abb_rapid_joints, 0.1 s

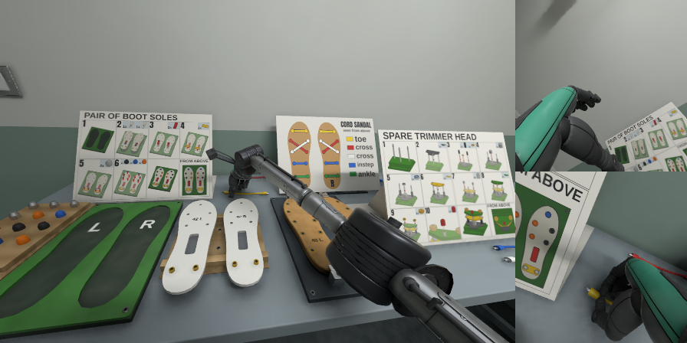R joints 100 2 -61 38 50 -63 41, 787 -1 -5, 1 24 -97, 100 -6 -1, 0, tips 18 37 106, 19 52 107, 6 44 70, -10 40 62, -21 39 56. L joints 149 65 -64 117 67 -85 49, 474 236 453, 76 1 -66, -66 0 -76, 96, tips 15 12 123, 21 -106 124, 4 -106 125, -13 -107 122, -28 -104 102. Torso joints 116. Base. Head -8 6. Camera 235 -13 329, 91 -14 -40, -13 -99 4
T_ROB_R: MoveAbsJ [99.6,1.7,-61.2,37.8,50.1,-63.1,41.3], vmax, fine, tool0;
T_ROB_R: g_MoveTo 0.0;
T_ROB_R: Set_thumb [17.8,37.2,105.8];
T_ROB_R: Set_index [19.1,52.0,107.4];
T_ROB_R: Set_middle [6.4,43.9,70.4];
T_ROB_R: Set_ring [-9.8,40.3,62.4];
T_ROB_R: Set_little [-20.7,39.1,56.1];
T_ROB_L: MoveAbsJ [148.9,65.3,-63.7,117.0,67.1,-84.6,48.7], vmax, fine, tool0;
T_ROB_L: g_MoveTo 96.0;
T_ROB_L: Set_thumb [15.1,12.0,123.1];
T_ROB_L: Set_index [21.1,-105.7,124.2];
T_ROB_L: Set_middle [4.0,-106.2,125.3];
T_ROB_L: Set_ring [-12.5,-106.9,121.5];
T_ROB_L: Set_little [-28.1,-104.4,102.2];
Set_torso [115.9];
Set_base [0.0,0.0,0.0];
Set_head [-8.1,5.6];

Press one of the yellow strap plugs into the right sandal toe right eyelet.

T_ROB_R: MoveAbsJ [100.1,1.8,-61.0,38.2,50.2,-63.8,41.4], vmax, fine, tool0;
T_ROB_R: g_MoveTo 0.2;
T_ROB_R: Set_thumb [18.9,45.7,101.6];
T_ROB_R: Set_index [21.3,44.0,103.1];
T_ROB_R: Set_middle [6.4,43.9,67.4];
T_ROB_R: Set_ring [-9.8,40.4,59.7];
T_ROB_R: Set_little [-20.0,39.1,54.8];
Set_base [0.0,0.1,0.0];
Set_head [-8.0,5.7];
